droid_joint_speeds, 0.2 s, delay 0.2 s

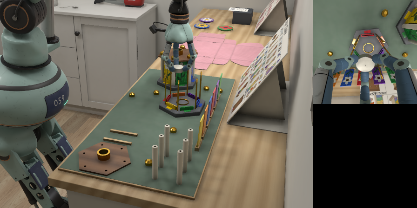R joints -13 25 102 -2 46 -40, 469 109 166, -1 0 -100, 58 81 -1, 33, tips 0 -23 146, 21 13 146, -22 13 146. Torso joints 286. Base. Camera 767 -1017 634, -28 84 -46, 95 32 0

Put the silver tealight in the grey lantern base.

[-0.01, 0.38, -0.02, -0.05, -0.34, -0.03, 0.87, 0.000, 0.000, 0.000, 0.000, 0.000, 0.000, 0.000, 0.000, 0.000, 0.000, 0.000, 0.000, 0.00]
